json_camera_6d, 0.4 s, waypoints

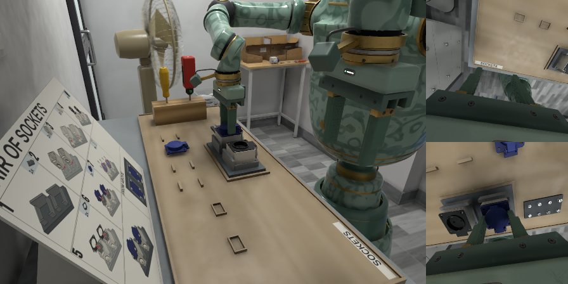R 42 -46 778, 2 90 44, -33 -41 85, 45. L 195 4 401, 1 89 46, -31 -43 85, 62. Base. Camera 1236, -2 -90 -44
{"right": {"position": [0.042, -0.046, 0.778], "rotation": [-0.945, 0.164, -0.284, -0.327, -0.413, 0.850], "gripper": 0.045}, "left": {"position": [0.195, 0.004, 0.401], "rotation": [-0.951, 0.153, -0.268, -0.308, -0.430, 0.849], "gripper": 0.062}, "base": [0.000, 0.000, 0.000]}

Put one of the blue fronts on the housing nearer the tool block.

{"right": {"position": [0.041, -0.044, 0.778], "rotation": [-0.945, 0.164, -0.284, -0.327, -0.413, 0.850], "gripper": 0.060}, "left": {"position": [0.194, 0.004, 0.401], "rotation": [-0.951, 0.153, -0.268, -0.308, -0.430, 0.849], "gripper": 0.062}, "base": [0.000, 0.000, 0.000]}
